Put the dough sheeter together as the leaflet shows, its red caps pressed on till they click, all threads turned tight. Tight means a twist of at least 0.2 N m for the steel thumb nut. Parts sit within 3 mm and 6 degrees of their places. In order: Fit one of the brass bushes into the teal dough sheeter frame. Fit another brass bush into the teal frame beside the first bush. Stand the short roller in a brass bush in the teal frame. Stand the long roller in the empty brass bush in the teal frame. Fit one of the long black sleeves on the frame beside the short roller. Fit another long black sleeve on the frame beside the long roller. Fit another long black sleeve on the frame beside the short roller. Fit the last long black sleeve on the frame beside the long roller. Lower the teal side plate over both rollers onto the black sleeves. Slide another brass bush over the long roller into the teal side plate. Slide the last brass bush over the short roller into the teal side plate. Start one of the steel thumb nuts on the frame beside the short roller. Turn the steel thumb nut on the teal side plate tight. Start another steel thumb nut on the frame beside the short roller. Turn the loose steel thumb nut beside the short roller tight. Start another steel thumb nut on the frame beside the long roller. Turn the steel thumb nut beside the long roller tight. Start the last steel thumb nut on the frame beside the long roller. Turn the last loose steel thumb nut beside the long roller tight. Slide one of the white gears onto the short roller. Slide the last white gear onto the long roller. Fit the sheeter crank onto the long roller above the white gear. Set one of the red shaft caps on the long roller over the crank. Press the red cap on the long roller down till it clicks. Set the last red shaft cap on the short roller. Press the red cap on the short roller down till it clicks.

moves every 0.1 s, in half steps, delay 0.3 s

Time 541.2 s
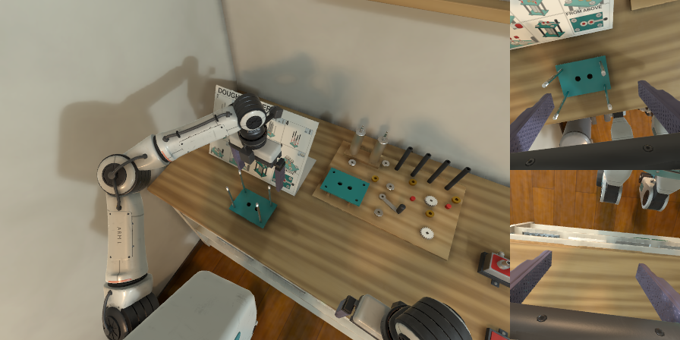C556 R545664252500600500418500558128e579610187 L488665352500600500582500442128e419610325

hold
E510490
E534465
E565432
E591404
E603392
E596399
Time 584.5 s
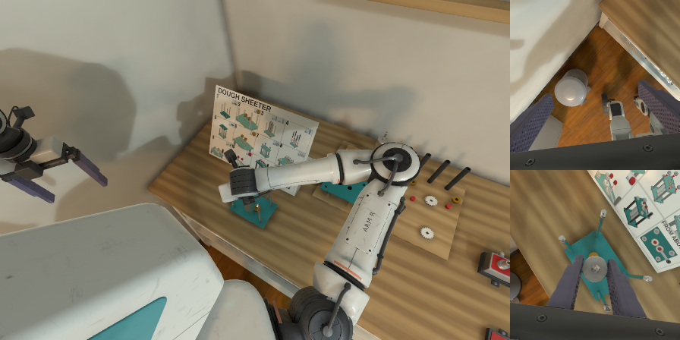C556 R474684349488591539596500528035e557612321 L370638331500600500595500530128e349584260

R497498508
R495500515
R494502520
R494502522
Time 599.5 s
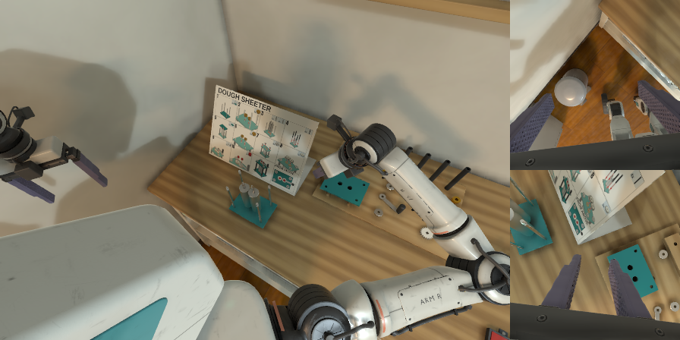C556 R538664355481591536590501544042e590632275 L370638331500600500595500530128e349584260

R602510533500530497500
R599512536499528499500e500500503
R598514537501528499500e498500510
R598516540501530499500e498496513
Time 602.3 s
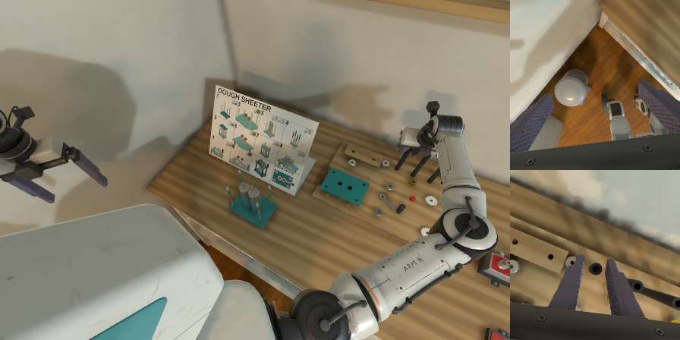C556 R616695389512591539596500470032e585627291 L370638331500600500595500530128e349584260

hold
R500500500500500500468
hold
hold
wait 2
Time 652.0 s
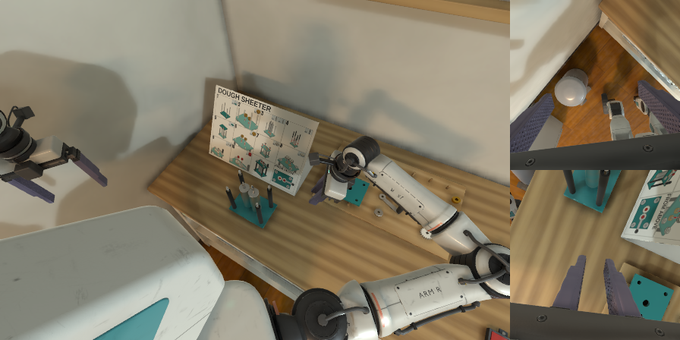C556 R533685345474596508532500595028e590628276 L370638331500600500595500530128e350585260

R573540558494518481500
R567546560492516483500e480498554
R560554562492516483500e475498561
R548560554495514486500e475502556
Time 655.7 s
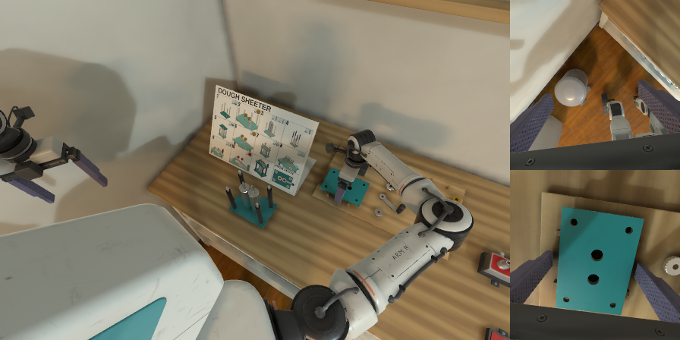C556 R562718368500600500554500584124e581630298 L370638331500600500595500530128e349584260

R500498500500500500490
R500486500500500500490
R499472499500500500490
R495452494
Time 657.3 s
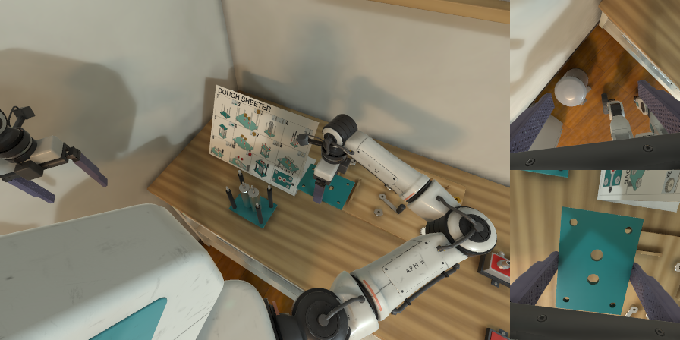C556 R536682350501600500554499584104e584626292 L370638331500600500595500530128e349584260

R406466487
R404470494
R401476499
R401480508
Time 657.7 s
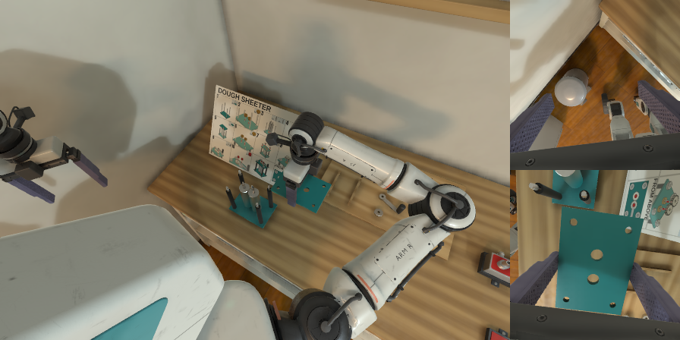C556 R513673345501600500554500584104e575621306 L370638331500600500595500530128e349584260

R405486515
R420496517501498501500
R439506516
R464514511
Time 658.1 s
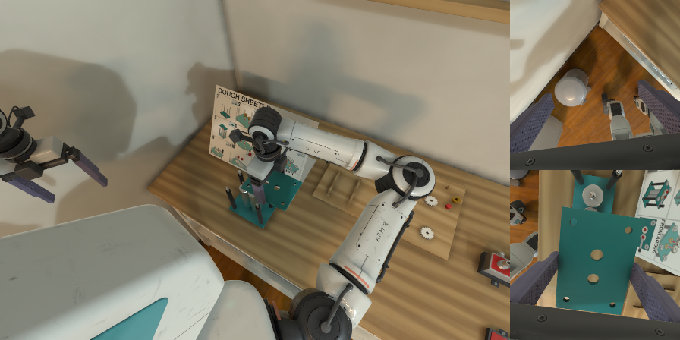C556 R491669346501600499554500584104e559617320 L370638331500600500595500530128e349584260

R486518505
hold
R500502500
hold
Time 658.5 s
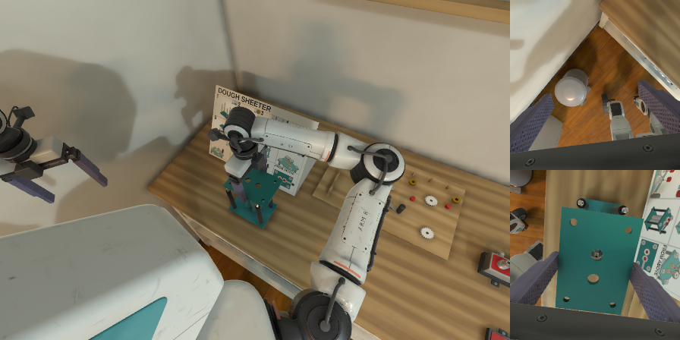C556 R482671349501600500553500585104e552616325 L370638331500600500595500530128e349584260

hold
R493500507e494494503
R483502514500502500500e483490508
R477508516
R477514513
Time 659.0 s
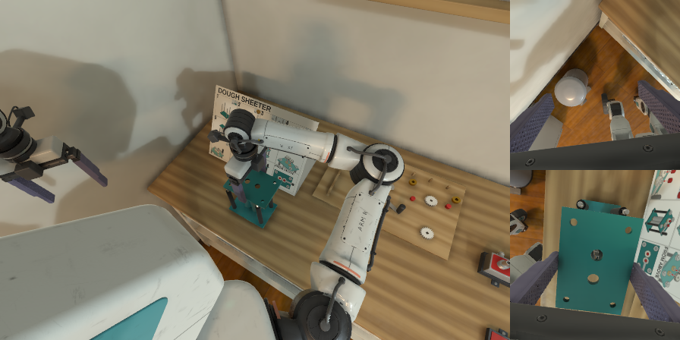C556 R482672349500600500553500585104e552617325 L370638331500600500595500530128e349584260

R487518507
R496520501
R500518500
R500514500
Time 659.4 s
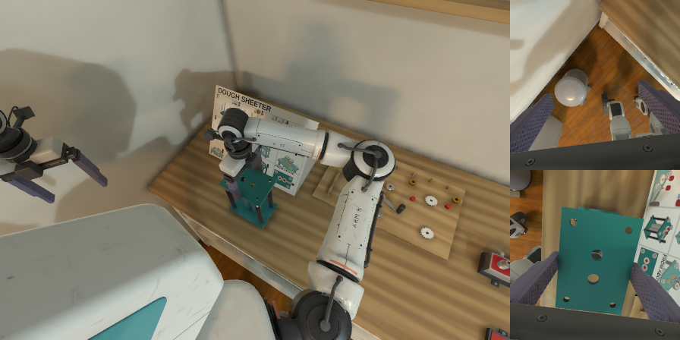C556 R477675352500600500554500584104e547617327 L370638331500600500595500530128e349584260

R501512499
R501510499
R500510500
R500512500
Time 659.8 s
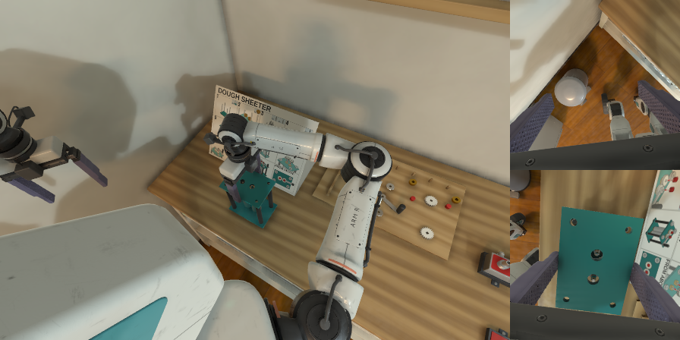C556 R477679352500600500554500584104e547618327 L370638331500600500595500530128e349584260

R500518500
R500520500
R500516500
R500510500
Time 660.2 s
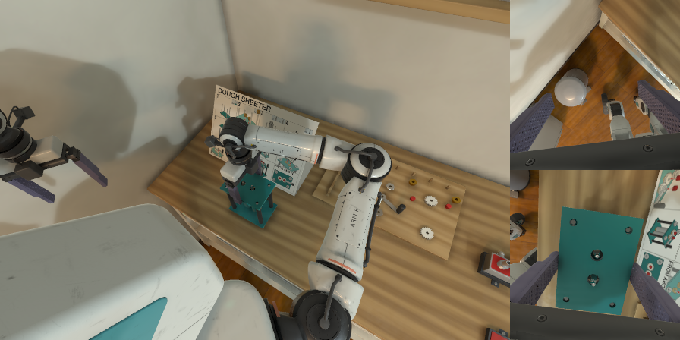C556 R477682352500600500554500584104e548620327 L370638331500600500595500530128e349584260

hold
hold
hold
R499500499500500500510
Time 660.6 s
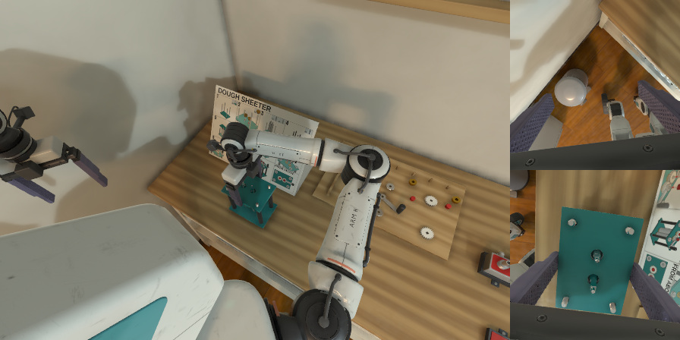C556 R477686352500600500554500584104e548622327 L370638331500600500595500530128e349584260

R499500499500500500506
hold
hold
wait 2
R501492501
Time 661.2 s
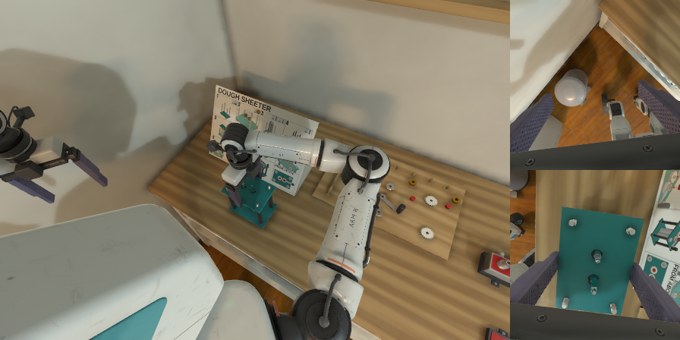C556 R477686352500600500554500584110e548622328 L370638331500600500595500530128e349584260

R501480501
R510466502499502501500
R525456501499504501500
R552458506501508501500
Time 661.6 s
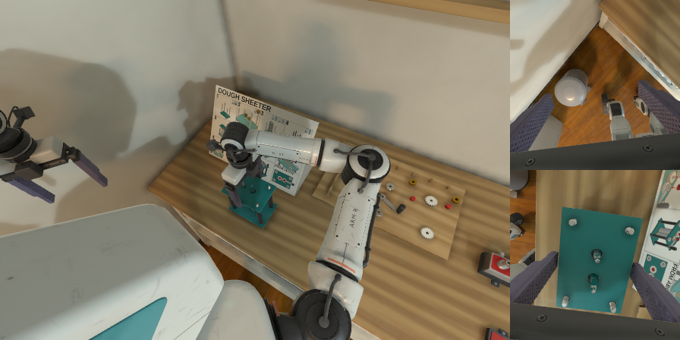C556 R477684352500600500554500584110e548621327 L370638331500600500595500530128e349584260

R580470510501514501500
R599484512503522503500
R606492514503526503500
R606498514503528503500
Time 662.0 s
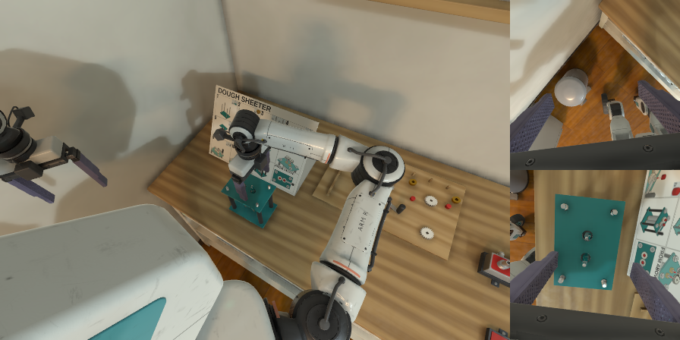C556 R488675354499600501559500580110e557619322 L370638331500600500595500530128e349584260

R606504514504528504500
R606506514506528503500
R606508514504528502500
R604512515504526502500
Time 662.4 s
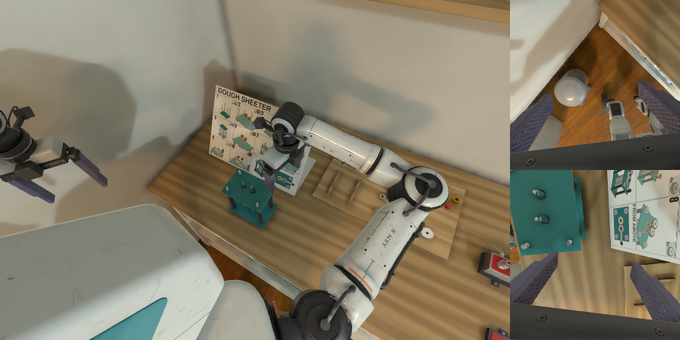C556 R509675356496600503573501568110e569621312 L370638331500600500595500530128e349584260

R604514515504526502500
R604514515506528503500
R604516515507528502500
R604518515506528500500
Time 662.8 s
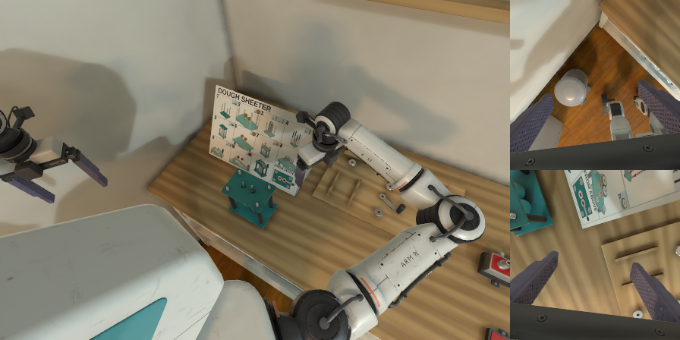C556 R532677359495600508586501551110e581625298 L370638331500600500595500530128e349584260

R603520514506528500500
R604520515506528500500
R606522514506528500500
R604524515506528500500
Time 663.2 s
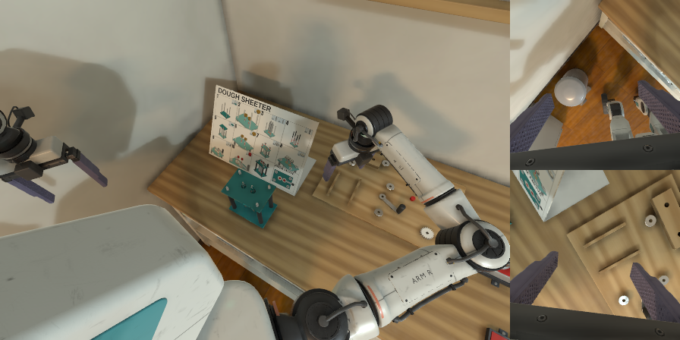C556 R559681363495599514596501529110e588627284 L370638331500600500595500530128e349584260

R603526514507528499500e505506482
R603528514507528499500e503510486 Le501504501
R603530514507528499500
R601532515507526499500
